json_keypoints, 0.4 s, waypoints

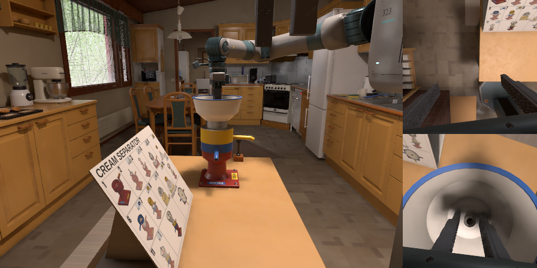R 553 -361 273, 0 0 -100, -1 -100 0, 40. L 554 320 494, 0 0 -100, 0 -100 0, 128. Base. Camera 674 667 449, -6 -97 -24, -100 6 -1
{"right": {"points": [553.1, -361.1, 393.0, 553.1, -331.5, 273.0, 552.7, -391.0, 273.1]}, "left": {"points": [554.0, 320.0, 614.0, 553.8, 246.1, 493.9, 553.8, 394.1, 494.1]}, "base": [0.0, 0.0, 0.000]}

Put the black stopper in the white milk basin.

{"right": {"points": [552.1, -361.1, 413.7, 552.4, -331.9, 293.6, 552.0, -391.5, 293.9]}, "left": {"points": [554.0, 320.2, 614.0, 553.9, 246.3, 493.9, 553.9, 394.3, 494.0]}, "base": [0.5, 0.0, 0.000]}
